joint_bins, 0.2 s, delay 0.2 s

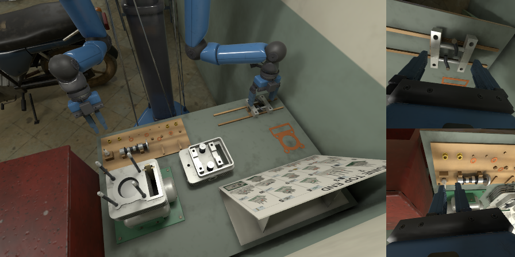R joints 5 -22 138 11 -95 -25, 367 -197 119, 39 16 -91, -38 92 0, 21. L joints 56 -9 119 6 -105 -44, 273 463 54, 13 3 -99, -18 98 0, 94. Torso joints 666. Base. Camera 803 72 714, -54 9 -84, 15 99 1

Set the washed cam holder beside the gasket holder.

128 128 128 128 128 128 57 128 127 122 128 135 127 255 128 128 128 128
